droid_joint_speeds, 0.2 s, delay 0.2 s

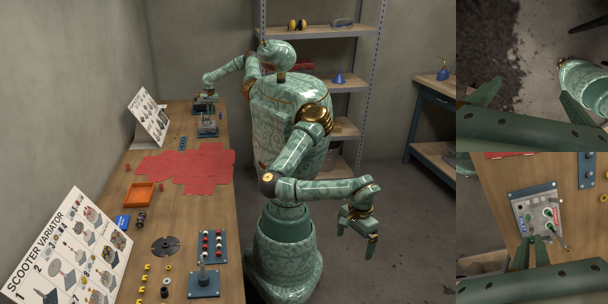R joints 63 128 -88 99 128 -73 -80, 129 -672 130, 2 -1 -100, 92 -39 2, 12. L joints 69 14 95 120 64 132 0, 154 573 83, 0 0 -100, 0 -100 0, 110. Torso joints 348. Base. Camera 830 1114 832, -37 -81 -46, -90 43 -4

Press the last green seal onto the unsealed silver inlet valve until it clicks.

[0.01, 0.00, -0.02, 0.01, -0.02, 0.02, 0.00, 1.00, 0.00, 0.00, 0.00, 0.00, 0.00, 0.00, 0.00, 0.00, 0.000, 0.000, 0.000, 0.00]
